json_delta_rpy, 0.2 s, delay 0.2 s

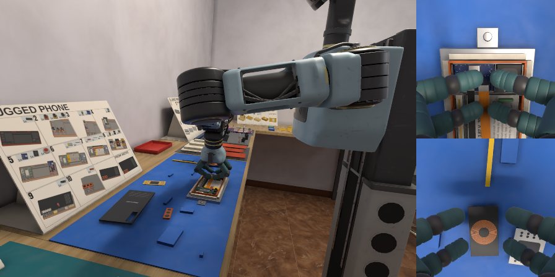R 427 -235 39, 26 3 -97, 11 -99 0, 35, tips 19 -26 110, 19 25 110, -19 26 110, -19 -26 110. L 369 -55 17, -1 -25 -97, -100 3 0, 5, tips 19 12 108, 19 -10 108, -19 -10 108, -19 10 108. Base. Camera 238 708 326, 20 -96 -21, -97 -21 6

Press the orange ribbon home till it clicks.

{"right": {"grip": 0.32}, "left": {"position": {"x": 0.4, "y": 12.3, "z": 0.3}, "grip": 0.09}}
